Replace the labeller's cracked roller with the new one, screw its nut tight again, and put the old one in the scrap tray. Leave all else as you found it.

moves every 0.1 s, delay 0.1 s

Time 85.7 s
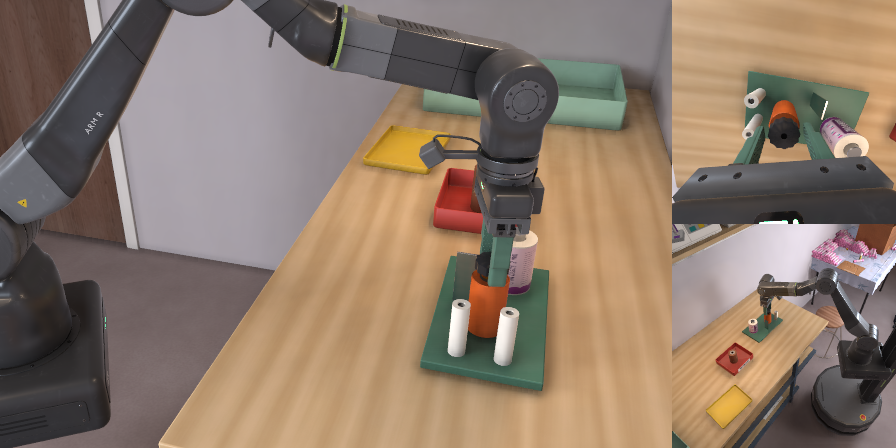C530 R551621432500600500479500598054e465530442

R499499500500441500500
R499499500500441500500
R499499500500440499500
R499499501500440499500
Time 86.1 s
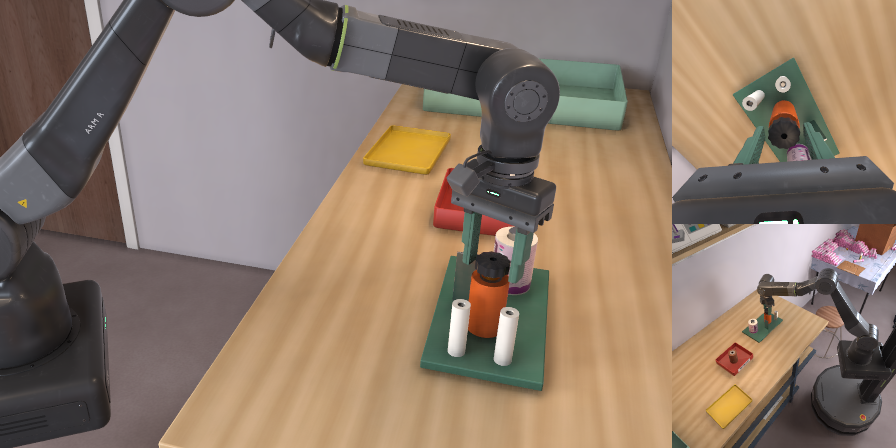C530 R551621432499600500416499555054e465530442

R498499500500440500500
R499499500500440500500
R499499500500440500500
R499499501500440500500
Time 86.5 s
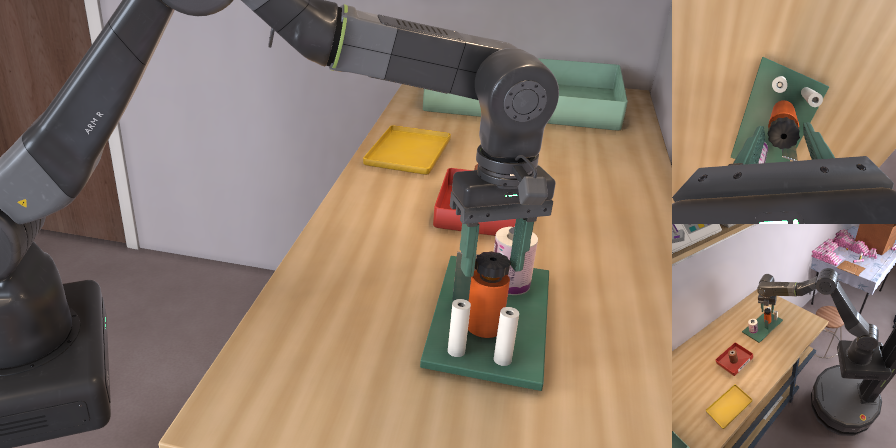C530 R551621432500600500409500458054e465530442

R499499501500441499500
R499499500500441499500
R499499500500453500500
R499500500500477500500
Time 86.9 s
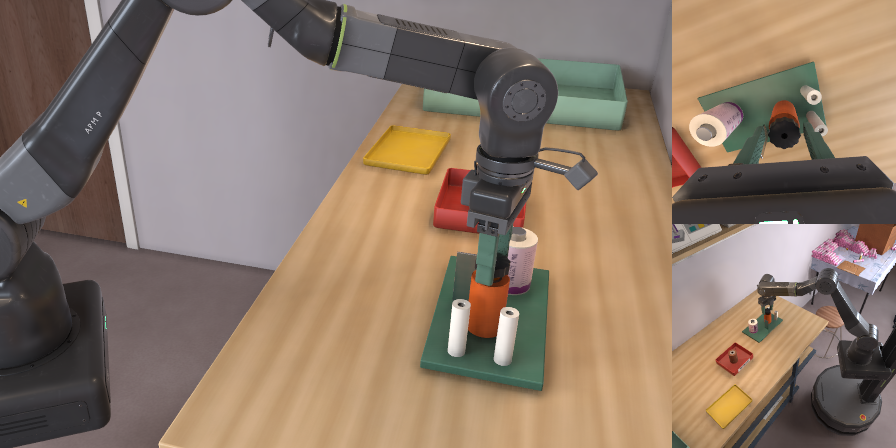C530 R551621432500600500465500406054e465530442

hold
hold
hold
R499499500500500500460
R499499500500500500460
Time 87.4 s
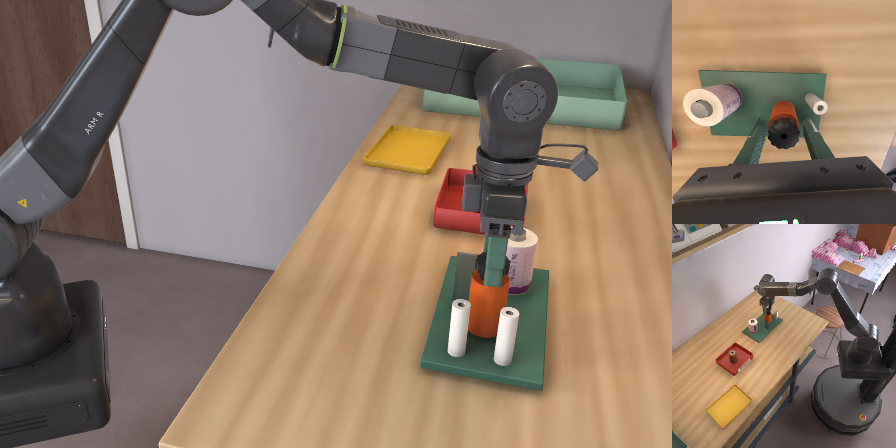C530 R551621432500600500485500401054e465530442

R499499501500500500460
hold
hold
R499499500500500500460
hold
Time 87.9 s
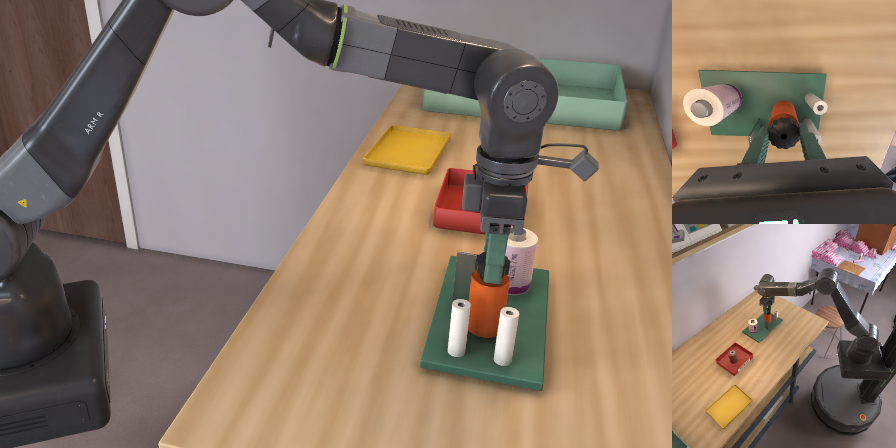C530 R551621432500600500485500401041e465530442

hold
R499499500500513500500
R499499501500537500500
R499499501500554500500
R499499501500559500500
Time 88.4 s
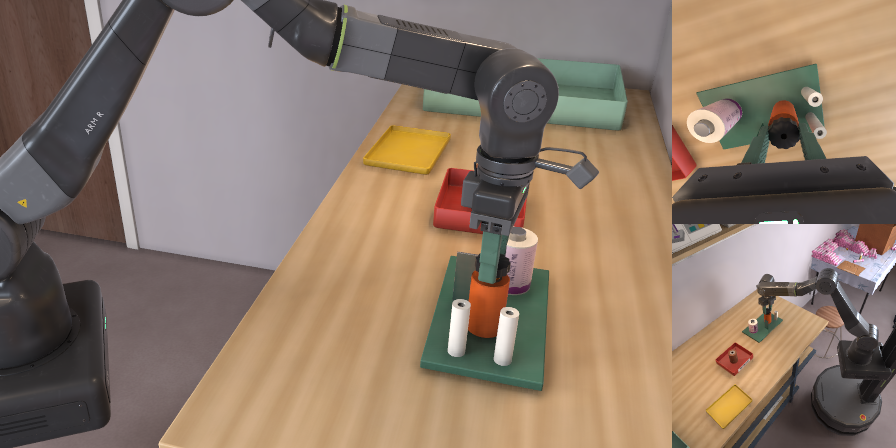C530 R551621432500600500442500419041e465530442

R499499500500560500500
R499499500500560500500
R499499500500560500500
R499499500500560500500
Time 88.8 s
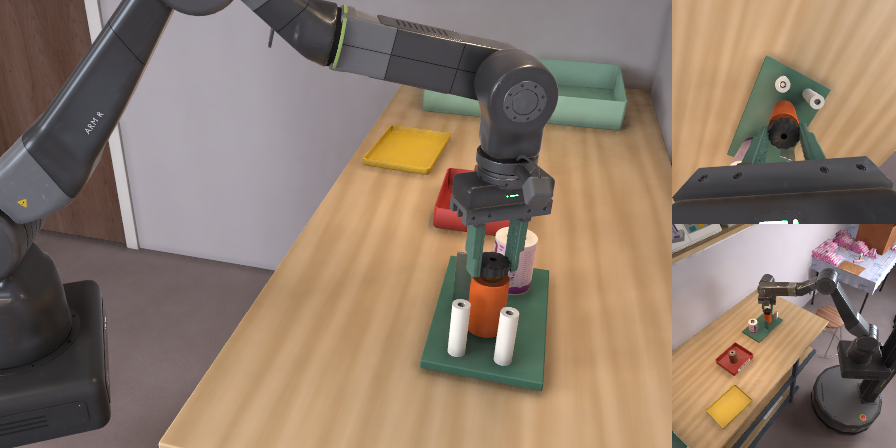C530 R551621432500600500401500484041e465530442

R499499500500560500500
R499499500500560500500
R499499501500560500500
R499499501500560500500
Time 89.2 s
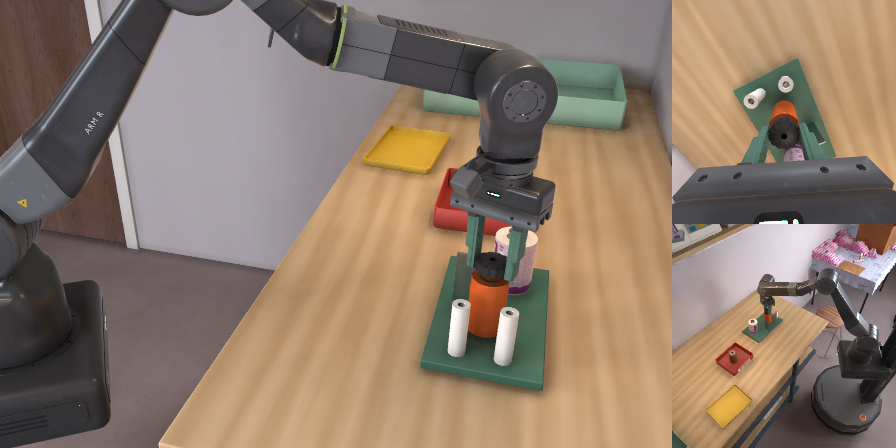C530 R551621432500600500426500567041e465530442

R499499500500560500500
R499499500500560500500
R499499500500560500500
R499499500500560500500
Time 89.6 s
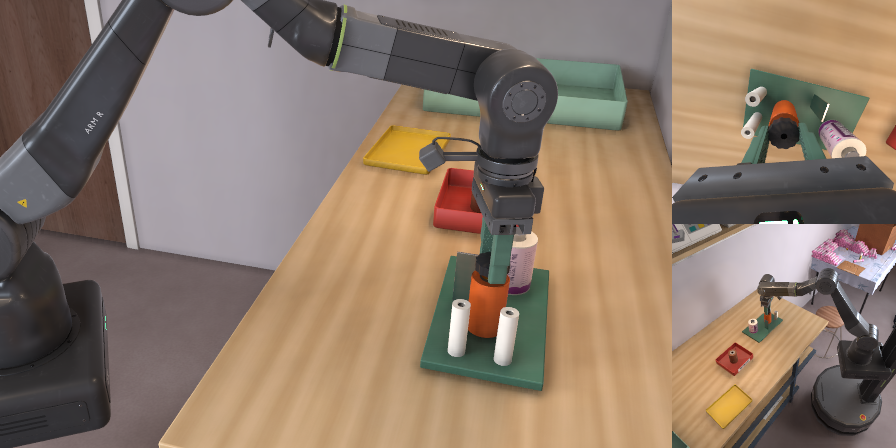C530 R551621432500600500518500598041e465530442

R499499501500560500500
R499499501500560500500
R499499501500559500500
R499499500500559500500
